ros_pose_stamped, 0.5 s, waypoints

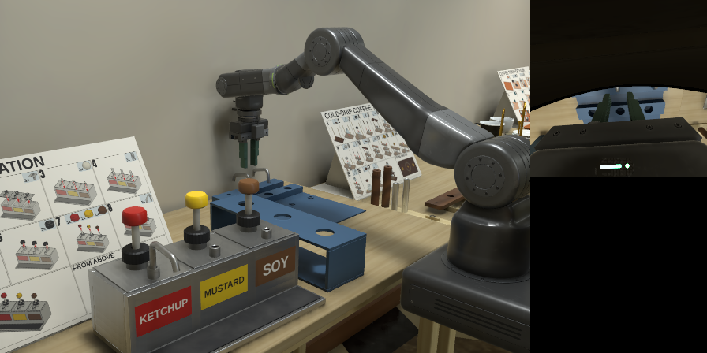R 795 -105 98, 0 0 -100, 0 -100 0, 29. Base. Camera -300 997 503, 66 -70 -28, -73 -69 1
pose: {position: {x: 0.7950, y: -0.1053, z: 0.0976}, orientation: {x: 1.000, y: -0.002, z: 0.000, w: 0.000}}
gripper: {position: 0.0289}
base: {forward: 0.0000, left: 0.0000, turn_left: 0.000}

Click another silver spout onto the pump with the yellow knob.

pose: {position: {x: 0.7939, y: -0.1045, z: 0.0423}, orientation: {x: 1.000, y: -0.002, z: -0.001, w: 0.000}}
